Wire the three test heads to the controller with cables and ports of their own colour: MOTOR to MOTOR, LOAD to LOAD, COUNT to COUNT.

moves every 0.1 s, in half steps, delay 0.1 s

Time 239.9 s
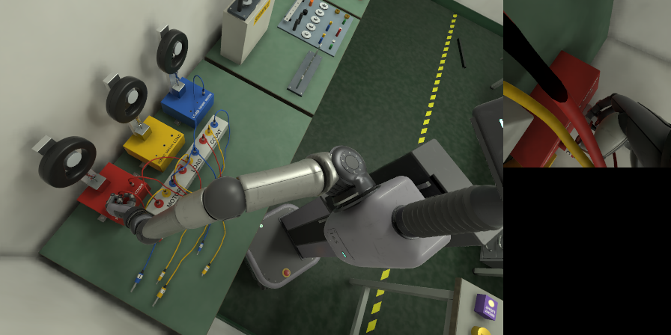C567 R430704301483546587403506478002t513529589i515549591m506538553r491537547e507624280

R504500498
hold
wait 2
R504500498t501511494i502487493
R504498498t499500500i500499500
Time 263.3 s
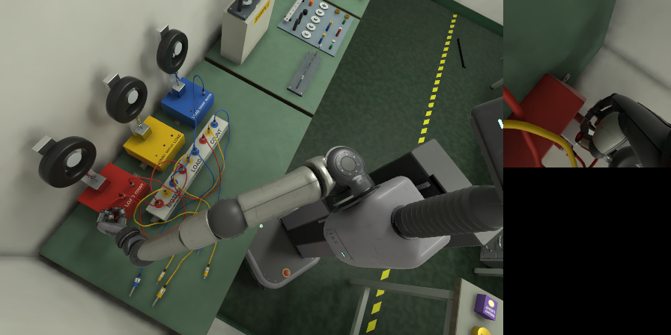C567 R425703290481532593402503478000t514532590i515550592m506537553r491536548e510637273

Rt505521485
hold
R508512500
R504502500
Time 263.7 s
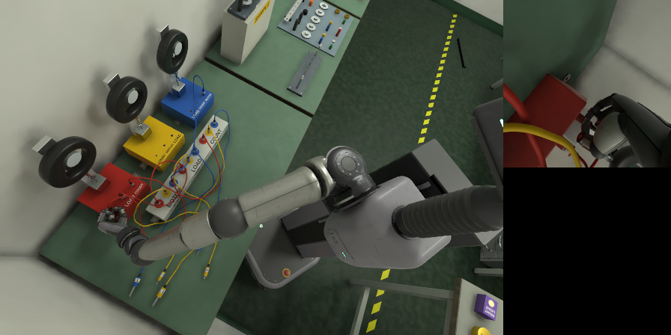C567 R426704290480532593402502478000t512533589i515551592m506537553r491536547e511639273

R504500500
R504500500
hold
hold
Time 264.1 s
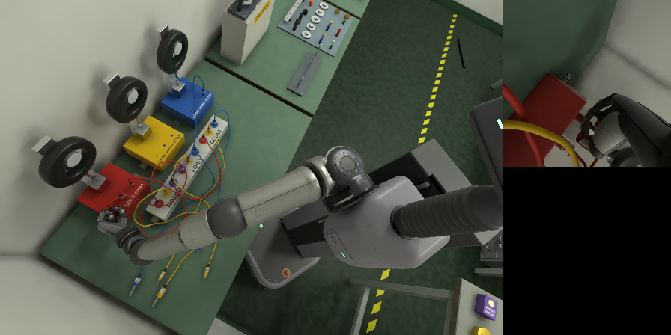C567 R425704290481532593402504479000t514533590i515551592m506537553r491536547e510638273

R504498500t503517489i504482488
Rt501506497i501493497
R504494500t500499500i500501500
R504490498t500498500i500502500
R506478488t500497500i500503500
R508462476t500496500i500503500
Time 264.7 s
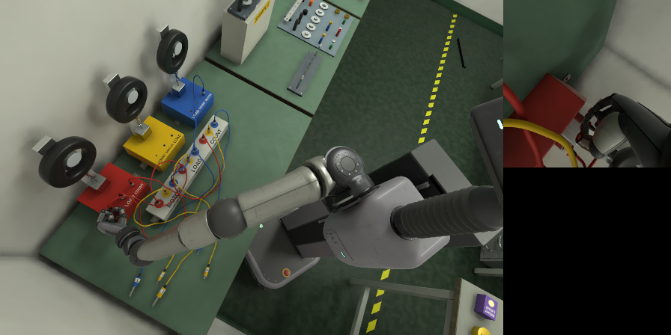C567 R426703290481532593402504479001t514531590i515553592m506537553r491536547e510637273

R510438468t500491501i499507499m500499504r500499504e508442476
R512418464498500502500t500492501i499504499m500498506
R518394462494502504500m500499507r500499504
R526382462486504506500m500500505r500499504
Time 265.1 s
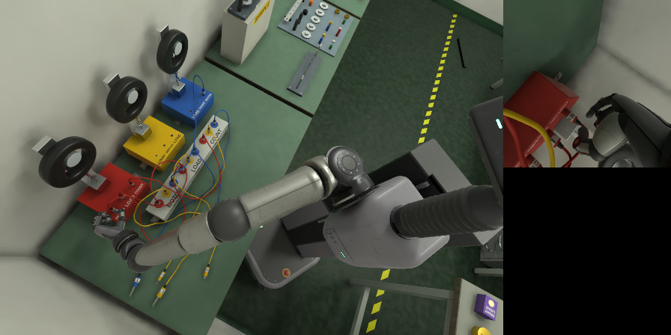C567 R426696286481533593402504478011t513524591i514558591m506536556r491535550e511630270

R542396464474508510500t501499500m499501504r500499504
R554424467464512514500r500499504
R564452469458514516500
R566470473454516517500
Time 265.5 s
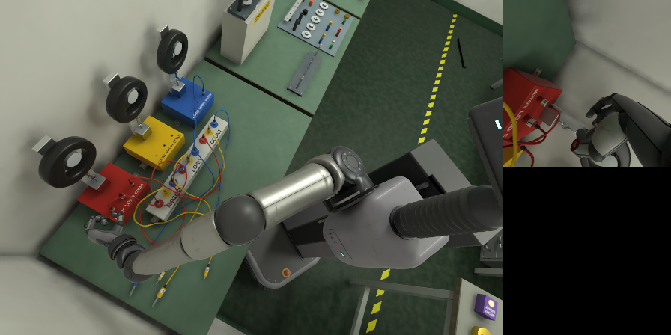C567 R431681281482542589402498481014t514521591i514558591m505536562r491534554e515612268

R564480475452514517500e534426496
R560484475450512517500e534432498
R556488473448510517500
R552488473448508515500
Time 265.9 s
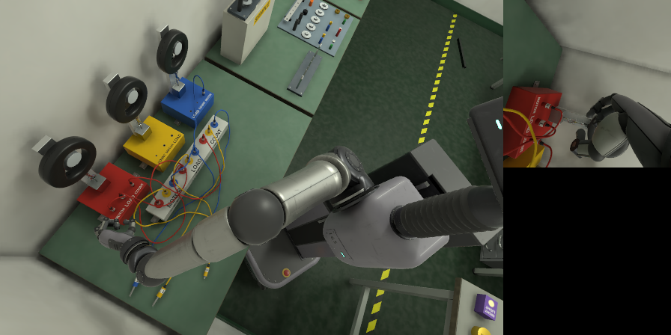C567 R441678276483561577402485490014t514521591i514558591m505537562r491534556e520599268

R544490471448504515500
R540492470448500515500
R536494466448498515500
R534496464448500513500
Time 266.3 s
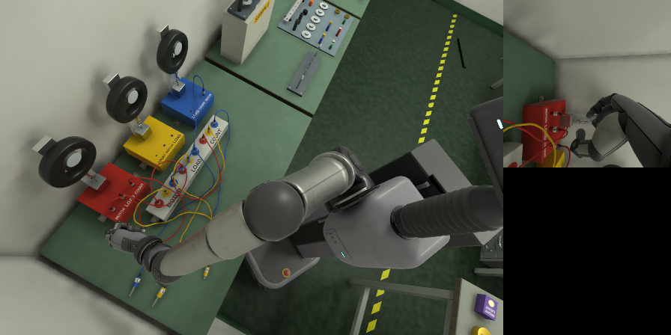C567 R448677271479579558403475499014t514521591i514558591m505537562r491534556e525591269

R532496460446500511500
R532496458446502509500
R535496454446504507500
R537500450446506505500
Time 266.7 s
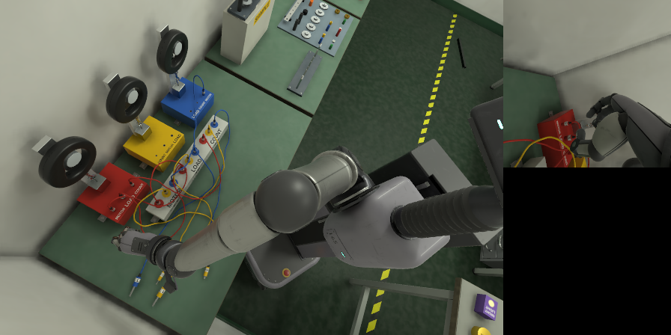C567 R452677265473590534405469506014t514521591i514558591m505537562r491534556e528585271

R539506446446508503500
R539518442446510499500
R543538436448514495500
R547562431452520491500
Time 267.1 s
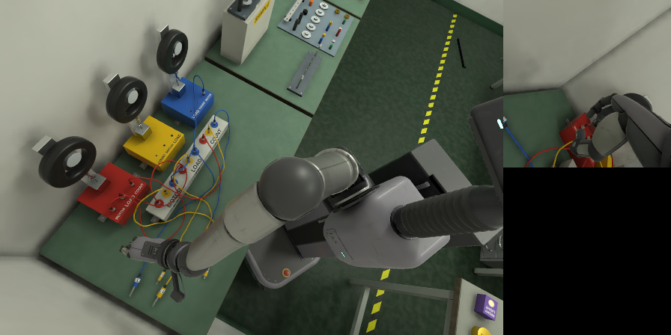C567 R458678256471595508406470519014t514521591i514558591m505537562r491534556e528583275

R549590429456524485500
R549612429462528484500
R543630436462528484500
R535636444462528488500
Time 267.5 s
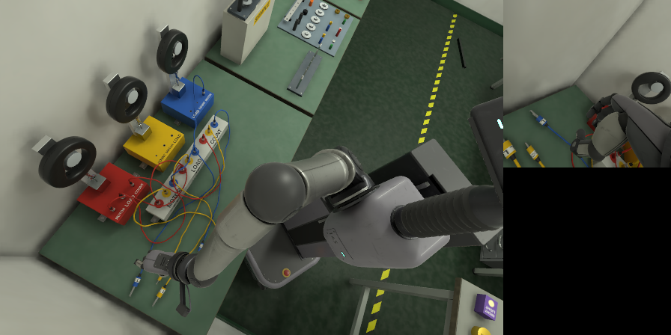C567 R465690245477596487408482535014t514521591i514558591m505537562r491534556e523589274

R522628460460524494500
R512612474462518500500
R504584486470512502500
R502556492478508502500
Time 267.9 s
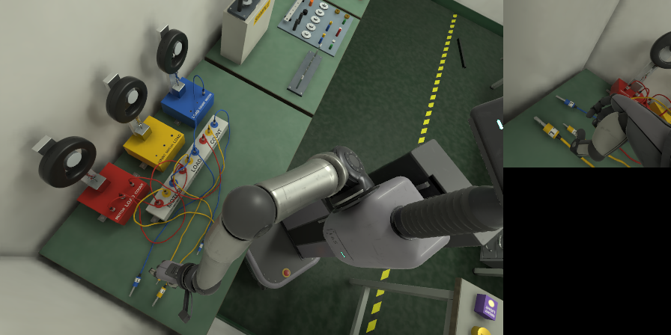C567 R469710237479593471413496550014t514521591i514558591m505537562r491534556e516605270

R502530496
hold
R502504500
hold
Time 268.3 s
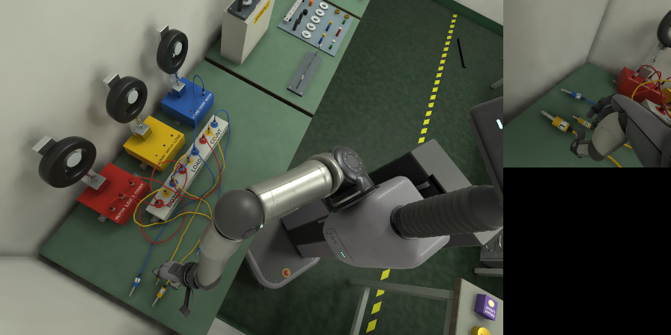C567 R469717236477590463415500553014t514521591i514558591m505537562r491534556e513612271

hold
hold
hold
hold
R500498500
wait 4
R494514486498496502500
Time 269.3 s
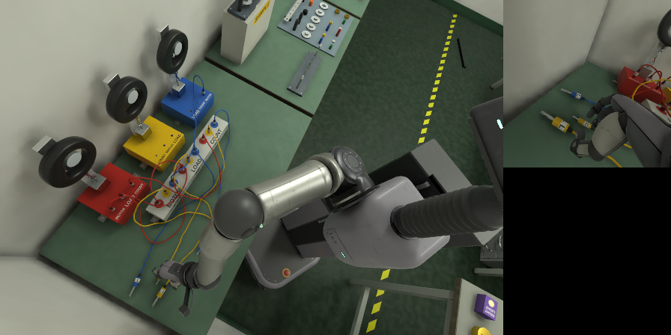C567 R468717236477590463415500553014t514521591i514558591m505537562r491534556e513612271

R488528474498492502500
R484538466498490502500
R486540468
R490536476500494500500
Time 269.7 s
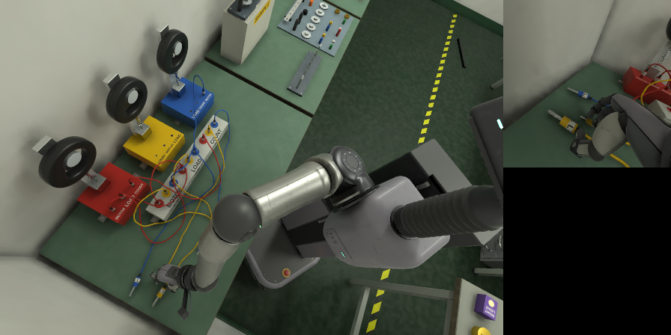C567 R467721232478590462413500550014t514521591i514558591m505537562r491534556e513616269

R494530484
hold
R500510496
Ri500500501
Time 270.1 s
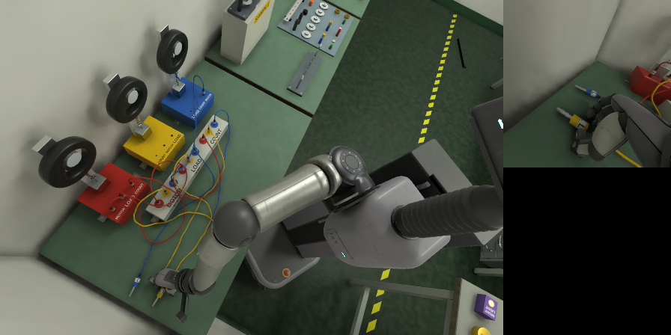C567 R465725230478590462412499548014t514521591i514558591m505537562r491533556e513622268

R500510498
hold
Rr501501500
hold
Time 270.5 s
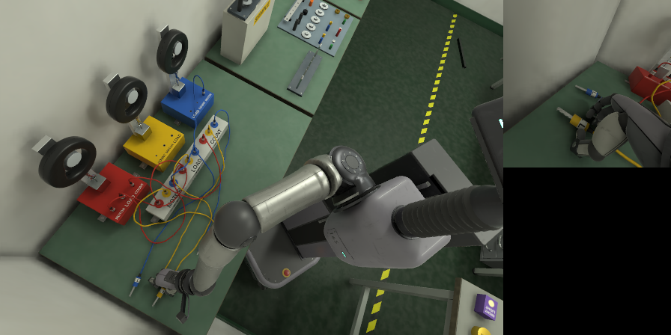C567 R465725230478590462412499548013t514521591i515557591m505537562r491533555e513622267

Ri499501501
Rt500503500i500497501
Rt500505500i500495501
R500506502i500495500r499500501
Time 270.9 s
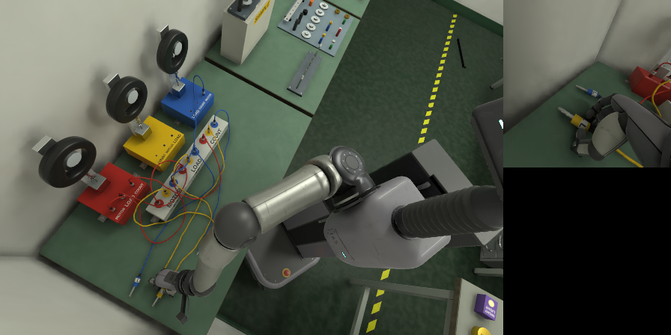C567 R465725229478590462412499548011t514523591i515556592m505537562r492534555e513622267

Ri500494500
Rt500502500i500494500
Rt500499500i501495500
R502502500t500500499i500497498
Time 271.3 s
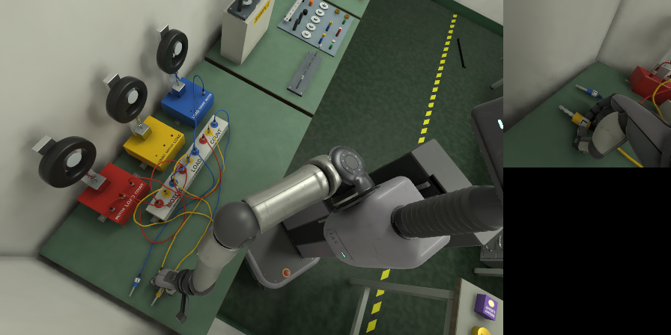C567 R465725230478590462412499548005t514526591i515550593m505536562r491534555e513622267

Rt501504497i501495496m501500498r500500498
Rt501509496i501493495m501500497
Rr500500497
Rt501509497i502492497m500500497
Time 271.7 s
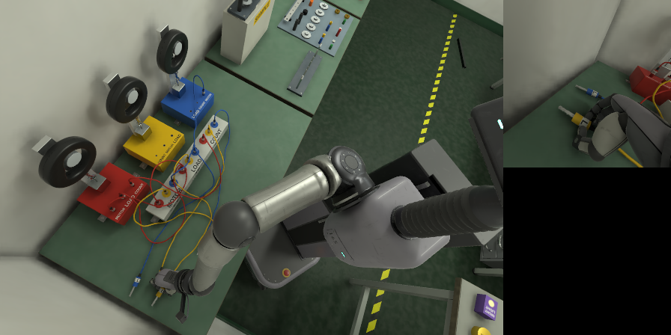C567 R465725230478590462412499548004t515526590i515549591m505536560r491534554e513622267

Rm500500497r500500498
Rr500500498
Ri500492496m500500497r500500498
hold
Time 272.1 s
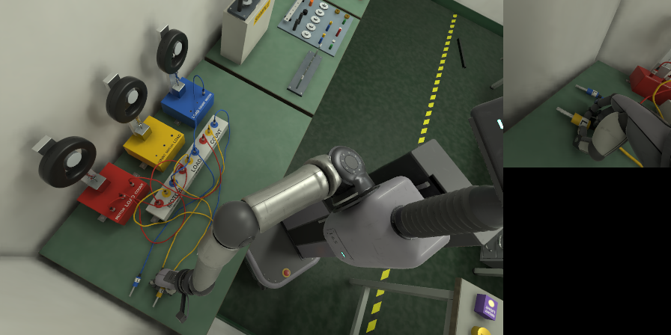C567 R465725230478590462412499548003t515526590i517548592m505536556r491534551e513622267

Rt501509496m500500498r500501498
hold
Rm500501499r500501498
hold
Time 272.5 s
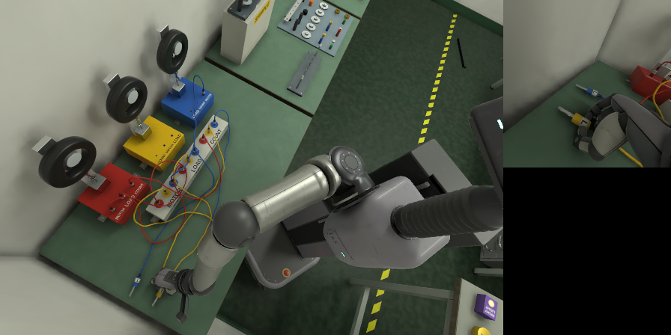C567 R465725230478590461412499548003t515526590i515548592m505536554r491535549e513622267

R502500500
R502482500m500501499r500501499
R502458502502500500500
R502426506510496500500t501507497i501493496r500501499
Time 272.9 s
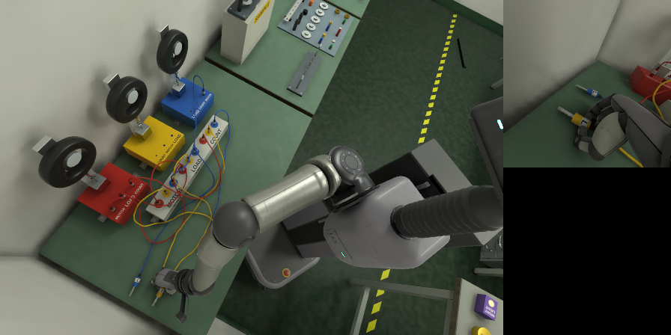C567 R465725230479590461412500548004t515526590i515548592m505538553r491536547e513622267

R502402514520494498500t501504498i501496498
R502386530532488496500i501497498
R501378546540486494500m500500501r500500501
R501386570546482493500i501495498
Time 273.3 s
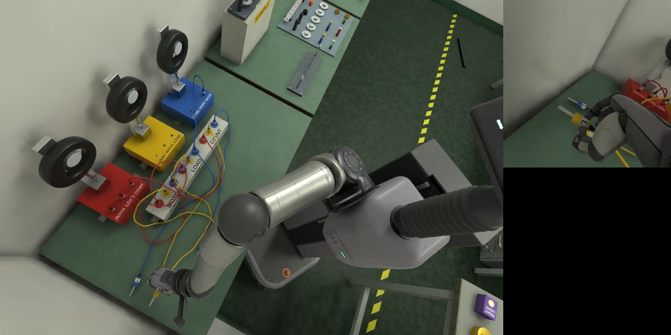C567 R465711232481594471411495544005t515526590i516549592m505538553r491536547e515610268

R503400592548480491500t501505498i501494497
R503416612548478489500t501506498i501493497
R503428626546478487500t501507497i501493496m500500499r500500499
R502434632546478487500t501508497i501492496
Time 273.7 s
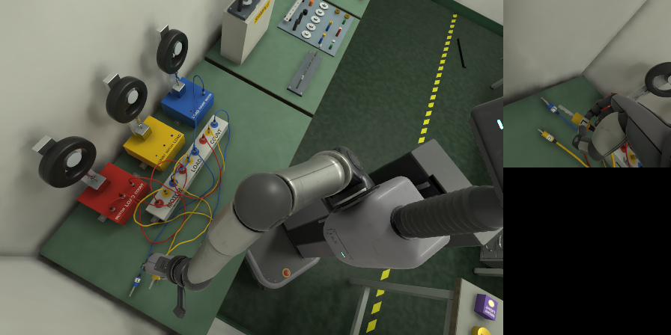C567 R465695247487599493406490533005t515526590i516549592m505538553r491536548e520594273

R504438634546478487500t500509497
R504440634548478487500
R504440636548478487500t500507497i501493496
R504442636548478489500t501508497
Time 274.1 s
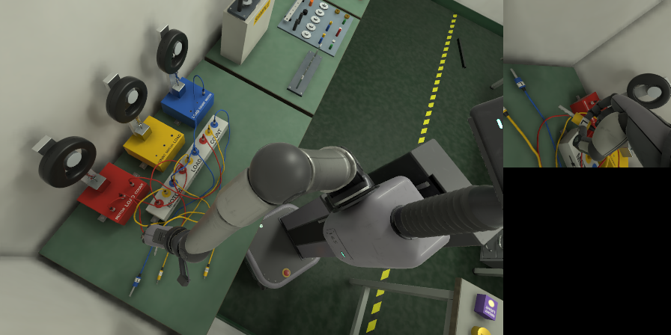C567 R465686269494598516402490519004t515527590i515549592m505538553r491536547e525583281

R504444636548478489500i502492495
R502448638548478491500
R502452640548478491500t501507497i501493497
R500458642550480493500t501508496i501492496
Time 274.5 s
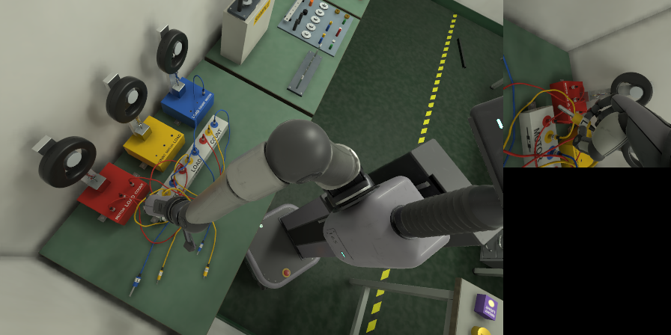C567 R466678291496592540400493505004t515526590i516548591m505538553r491536547e530576287

R500462644550480495500t501507497i501493497
R496470646550482499500t501506498i501494497
R494478648550482501500t501505498i501495497
R492490650550484505500t500504498
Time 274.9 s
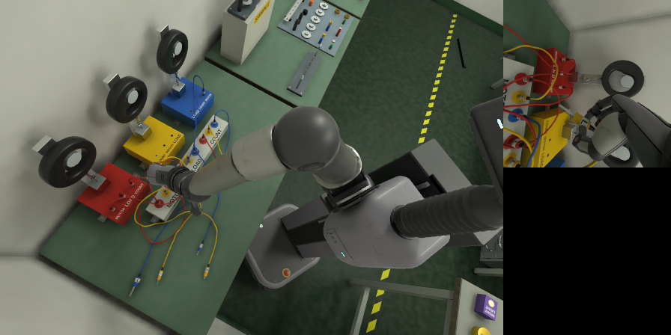C567 R465672314492578561400496493004t515526590i515549592m505538553r491536547e532574290

R490502650550486509500t500503499i501496498
R488508650550486511500m500500501r500500501e449542561
R488512646550486513500e447550563
R490512632546486511500
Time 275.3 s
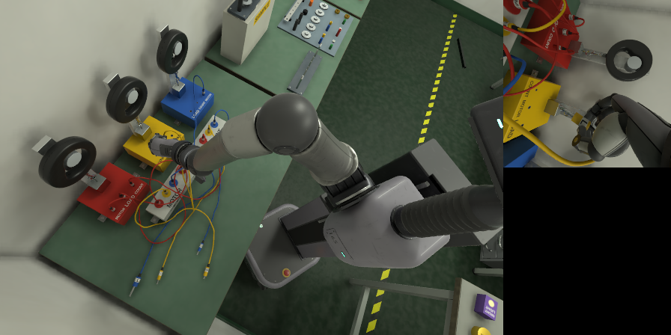C567 R463671338484559579401495484005t515526590i516549592m505538553r491536547e527577298

R495510614540488506500
R497506584532490502500
R499502558522492500500
R502498532
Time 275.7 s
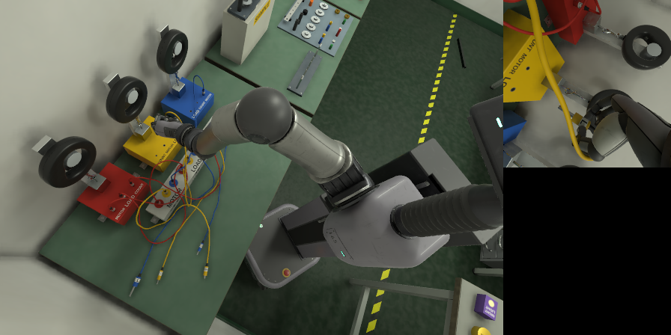C567 R461672356477541588403496477005t515526591i516549592m505538553r491536548e520585305

R502498516
hold
R502498500502500500500
hold
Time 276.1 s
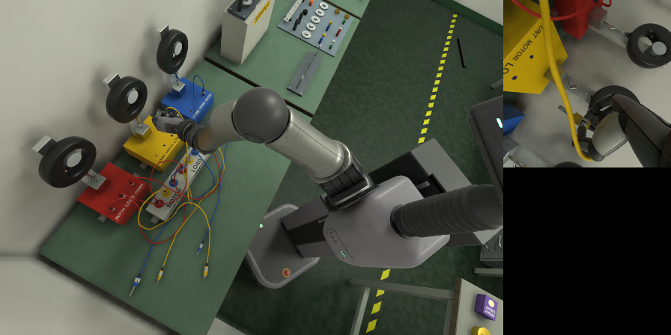C567 R461672359476538589403497475005t515526591i516549592m505538553r491536548e519586307

hold
hold
hold
R500516500498500498500
R500536500
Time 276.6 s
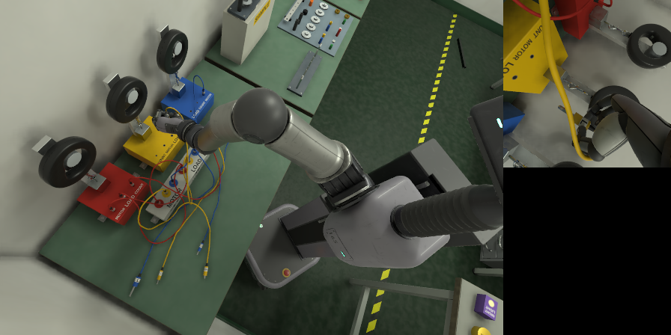C567 R461672359476538590403497475005t515526591i516549592m505538553r491536548e518587306

R498556502496502496500
R498566504494502494500e474546524
R498570504494502494500
R500570502494502494500
